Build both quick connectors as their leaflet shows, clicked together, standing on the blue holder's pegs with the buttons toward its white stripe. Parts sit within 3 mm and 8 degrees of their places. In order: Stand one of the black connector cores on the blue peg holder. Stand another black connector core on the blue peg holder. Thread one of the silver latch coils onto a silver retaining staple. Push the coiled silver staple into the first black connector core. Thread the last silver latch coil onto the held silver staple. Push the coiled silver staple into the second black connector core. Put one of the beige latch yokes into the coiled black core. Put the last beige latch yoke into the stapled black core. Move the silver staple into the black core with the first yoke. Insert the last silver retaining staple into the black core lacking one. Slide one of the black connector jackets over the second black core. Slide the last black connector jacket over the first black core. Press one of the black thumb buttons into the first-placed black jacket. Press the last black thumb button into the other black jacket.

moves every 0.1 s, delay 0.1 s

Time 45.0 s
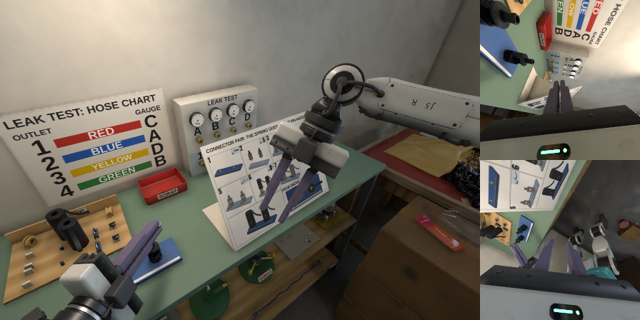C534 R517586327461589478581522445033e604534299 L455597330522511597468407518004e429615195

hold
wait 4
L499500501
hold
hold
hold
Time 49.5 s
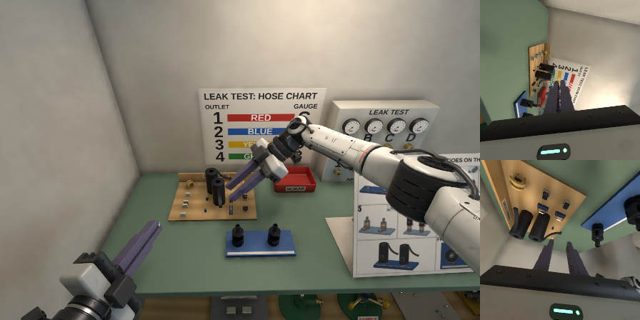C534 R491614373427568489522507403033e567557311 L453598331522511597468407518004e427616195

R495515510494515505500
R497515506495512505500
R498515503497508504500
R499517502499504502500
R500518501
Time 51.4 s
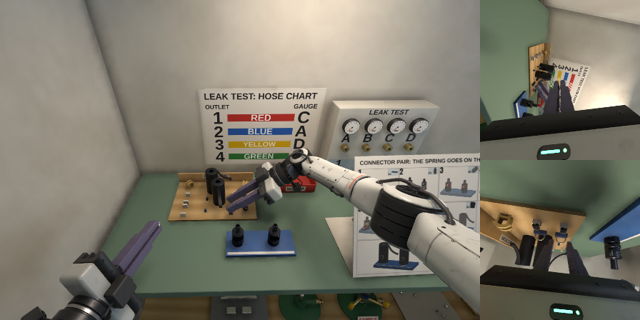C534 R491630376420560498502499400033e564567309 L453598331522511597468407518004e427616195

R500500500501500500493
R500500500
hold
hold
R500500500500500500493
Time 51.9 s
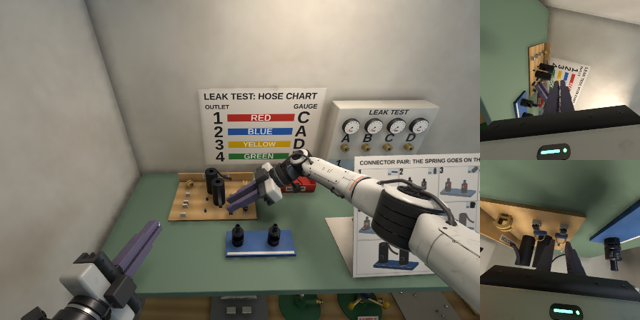C534 R490630376420560499502500400026e565568308 L453598331522511597468407518004e427616195

hold
hold
hold
R500495500500500500493
R500489500500500500504
R500487500
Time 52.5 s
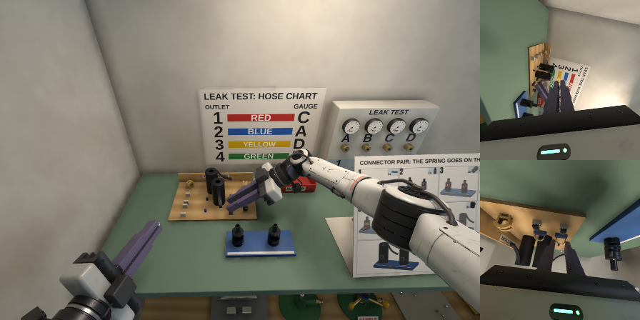C534 R490630376420560499502500400025e566567308 L453598331522511597468407518004e427616195

R500487499
R500486500503499499500
R500484500508497499500e518489501
R499480499511495498500
R499476497513494497500
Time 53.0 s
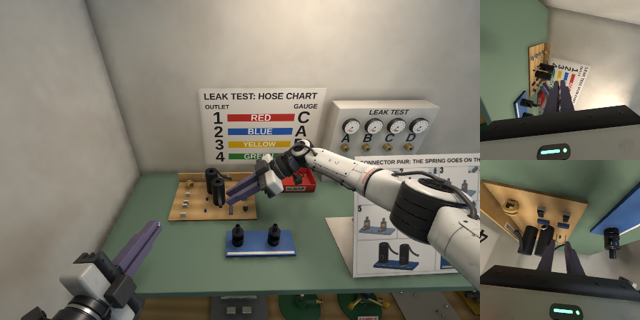C534 R490622376421561501504506400025e573563309 L453598331522511597468407518004e427616195

R498474496515494497500
R497473495516493498500
R496474493516493498500
R495474491516494498500
R494474489516494498500
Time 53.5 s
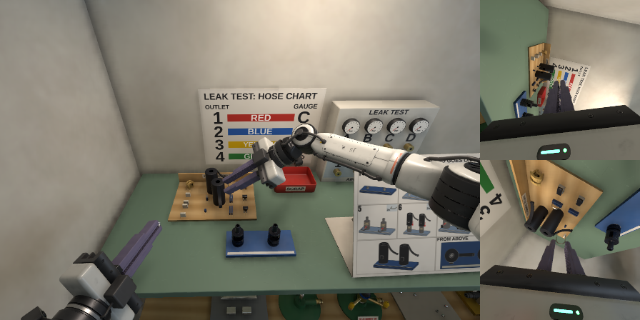C534 R489608374424564510517534407025e585555308 L453598331522511597468407518004e427616195

R494474487515493498500
R493475486515493499500
R491475484516494499500
R490475482516494499500
R490475481516493499500
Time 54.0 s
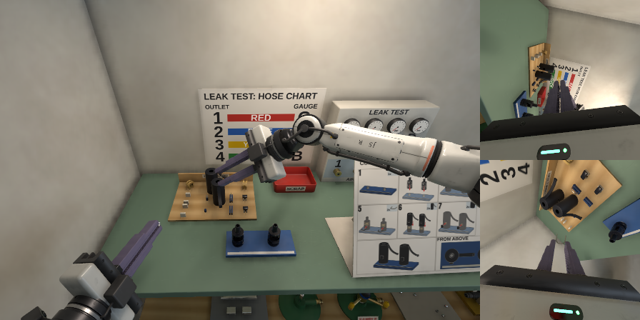C534 R484592365424562522529562427025e595547304 L453598331522511597468407518004e427616195

R489476479516493499500
R488477477516494499500e507483497
R488478477515494499500
R488480478513494500500
R490484481511495500500
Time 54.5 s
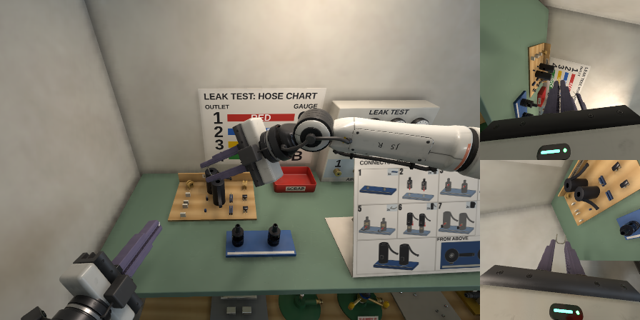C534 R478579353422555530538579452025e599539302 L453598331522511597468407518004e427616195

R492487485509496500500
R495493491
hold
R500500500500500500500
hold
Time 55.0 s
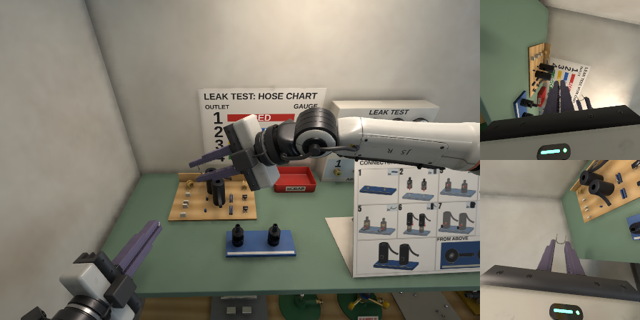C534 R475575348421552533540584463025e600538302 L453598331522511597468407518004e427616195

R500500500
B500500499
B500500489
B500500473
L501500500 B500500456
R502500500 L502500501 B500500445
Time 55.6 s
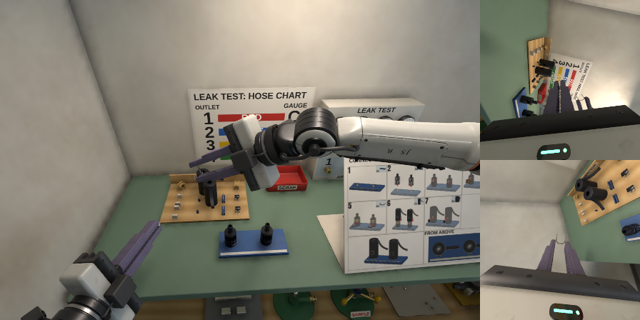C534 R478575349422552534539584462025e600538302 L456598332523511597468407518004e427616195

B500500441
R501500500 B500500445
B500500455
R499500500 B500500471
L499500499 B500500489
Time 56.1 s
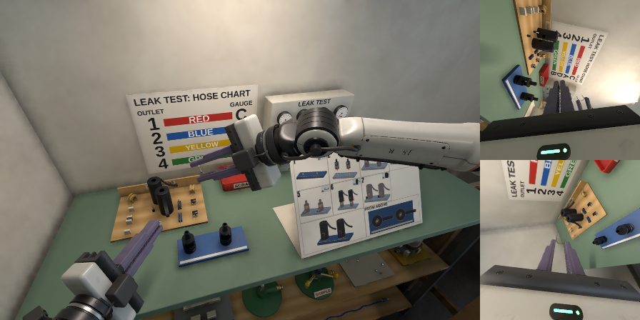C534 R479573349422552535538584461025e602537298 L457597332525511596469407519004e426615198

R498500500 L498500499
hold
hold
hold
R500496492504498500500 L502488504504501499500
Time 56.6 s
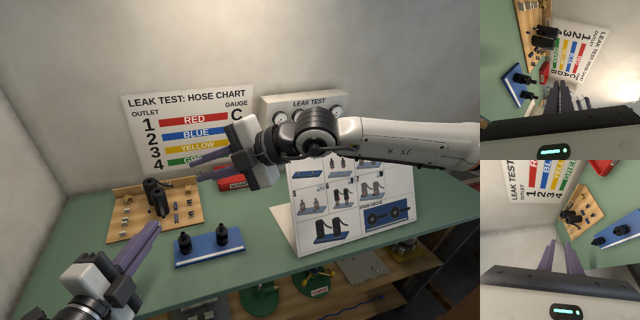C535 R475575355421552533540584463025e599539309 L453599337522511597468407518004e427616202

R500491483509497500500 L504475508508503497500
R501486476513495500500 L507463511510505496500
R500484471515493500500 L509454512511506496500
R499483468516492501500 L512452512510505496500
R498484469516493501500 L513455511509503496500
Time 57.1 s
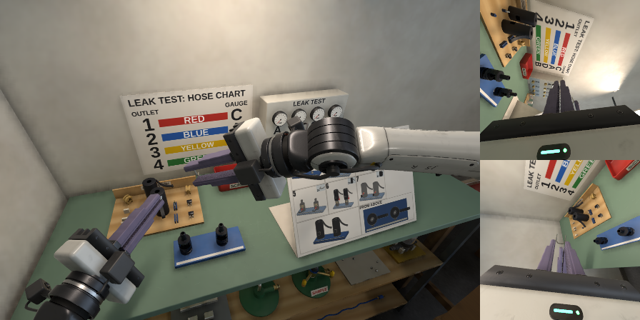C535 R475569343418544536542590485025e604539306 L456581343529494596463407506004e422616210

R494491476512495500500 L511465508507501496500
R488499484507497500500 L508476506505500496500
R480506491 L504488504
R478509497 L501497502
R483508504e485504510
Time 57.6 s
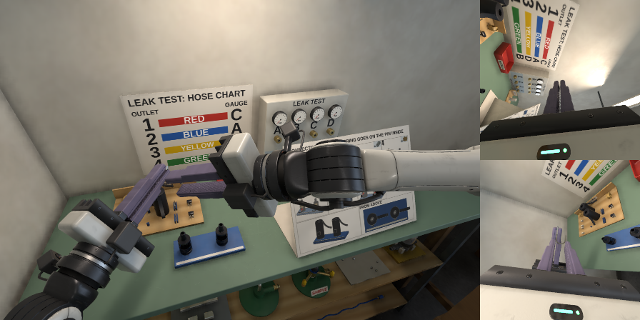C535 R467568334415538537542591502025e599544309 L461567346530484594458409498004e427617220

R492505509
R497501507500499500500
R499500502
hold
hold
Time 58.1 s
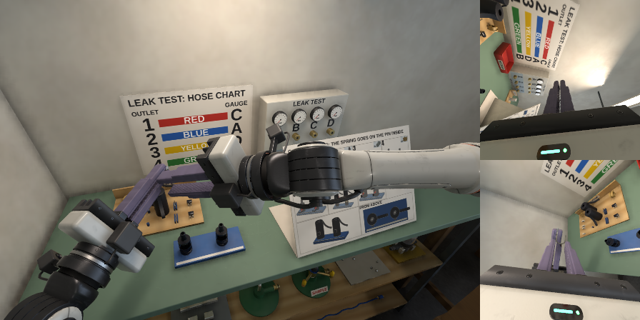C535 R465569336415538536542591502025e597544310 L461567346530484594458409498004e427617220

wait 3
R500501501501499500500
R500501503503498500500
R500501504503498500500
R500500503503498500500
R501500502
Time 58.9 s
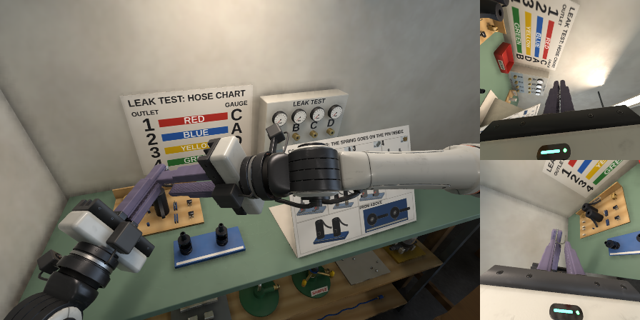C535 R465569337414537535542591507025e598544310 L461567346530484594458409498004e427617220

hold
R500500500
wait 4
R499500500
hold
hold
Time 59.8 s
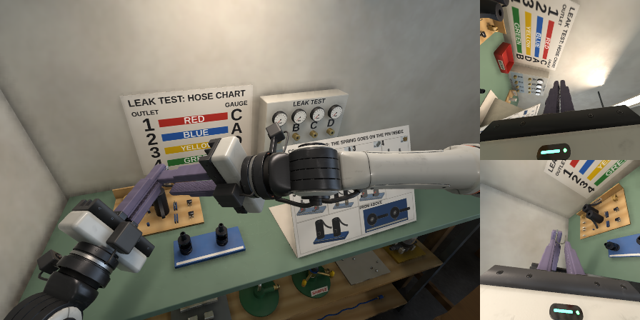C535 R465569337414537535542590508025e598544310 L461567346530484594458409498004e427617220

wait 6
R499500501
R499500502
R499500502
hold
R500500501
